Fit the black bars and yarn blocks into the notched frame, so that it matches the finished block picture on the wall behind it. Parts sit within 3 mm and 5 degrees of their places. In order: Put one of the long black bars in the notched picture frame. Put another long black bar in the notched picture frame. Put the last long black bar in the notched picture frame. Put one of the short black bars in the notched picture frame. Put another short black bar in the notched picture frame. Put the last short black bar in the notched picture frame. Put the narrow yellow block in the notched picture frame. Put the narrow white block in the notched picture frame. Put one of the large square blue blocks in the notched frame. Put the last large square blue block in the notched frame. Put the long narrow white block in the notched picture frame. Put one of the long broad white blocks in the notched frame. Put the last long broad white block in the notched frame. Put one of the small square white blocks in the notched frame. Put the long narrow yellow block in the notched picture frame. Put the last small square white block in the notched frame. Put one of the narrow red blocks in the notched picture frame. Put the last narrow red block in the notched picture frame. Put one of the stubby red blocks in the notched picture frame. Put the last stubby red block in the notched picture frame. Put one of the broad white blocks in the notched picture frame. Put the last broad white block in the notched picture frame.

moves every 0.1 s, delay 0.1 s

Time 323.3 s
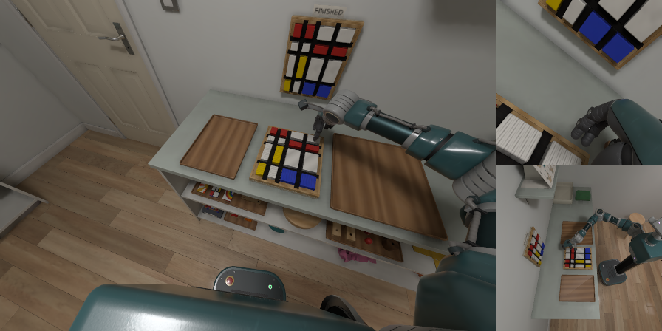C554 R572618374500600501534499594045t516517624i524577626m506577625r490540562l479539556e608558280

R497499497t500497500i500503500m500503500r500500502l500500502
R493494489500501500500t500491500i500508500m500508500r500500502
R488487480500502500500t500486500i500513500m500513500l500500501
R482480469500504500500t500483500i500516500m500516500
R476477461499505500500t500483500i500517500m500517500
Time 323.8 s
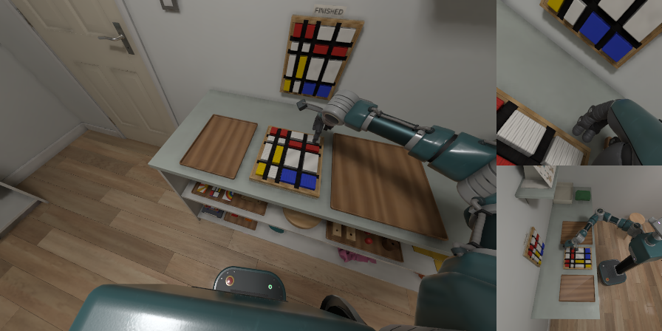C554 R568615369500600501536499593067t515506624i524588626m506588625r490540566l478539559e611557277

R473474456499505500500t500485499i500514499m500516500
R471472453499505500500t500491498i500509498e505485495
R470471451499505500500
R470470451499505500500
R471471452499505500500t500499500
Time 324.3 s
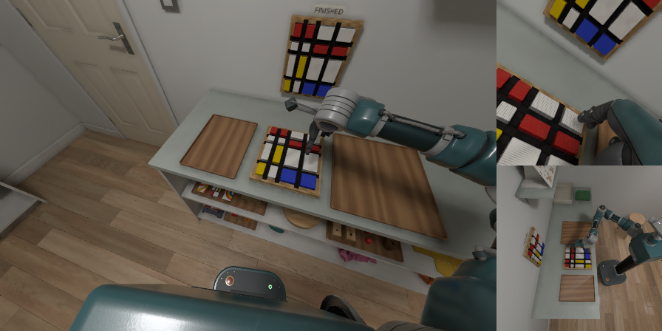C554 R554600345500600501544499590096t515488623i524605625m506606625r490540566l478539559e613550275

R472472454499505500500
R474475458498505500500e490483511
R476478462498504500500e489477511
R479481468499504500500e490470508
R482483473499503500500e490467505
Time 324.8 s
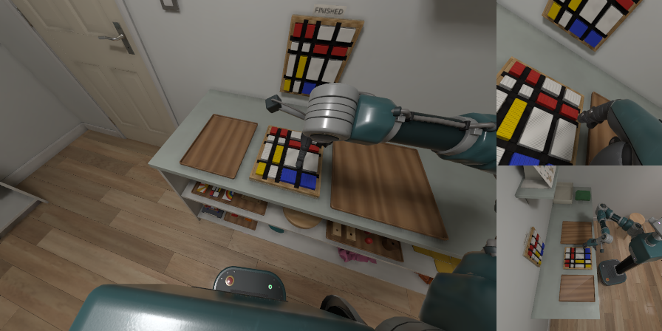C554 R542588325500600501551500586096t515488623i524604625m506606625r490540566l478539559e609543279

R486487478499502500500e490469502
R490490484499502500500e493475500
R494495491e496486499
R497498497
hold
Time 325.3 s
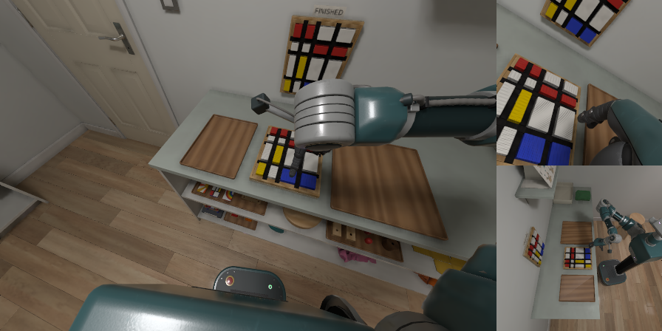C554 R537582315500600500555500583096t515488623i524604625m506606625r490540566l478539559e605529281

hold
hold
hold
R498499499
hold
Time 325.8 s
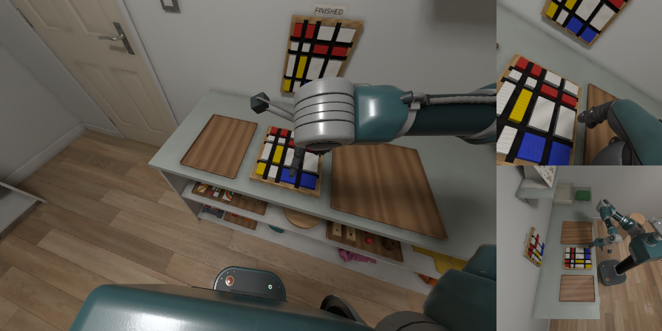C554 R536582315500600500555501584096t515488623i524604625m506606625r490540566l478539559e604529281

hold
hold
hold
hold
hold
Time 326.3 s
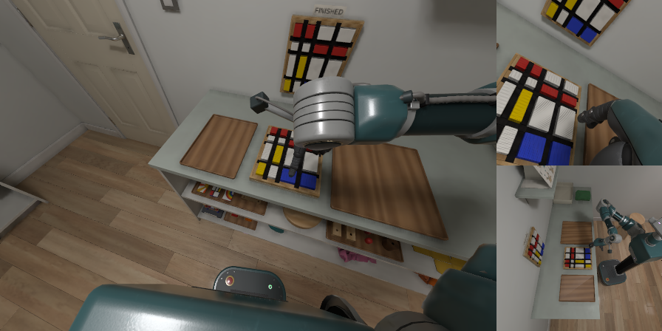C554 R536582315500600499555501584096t515488623i524604625m506606625r490540566l478539559e604529281

done
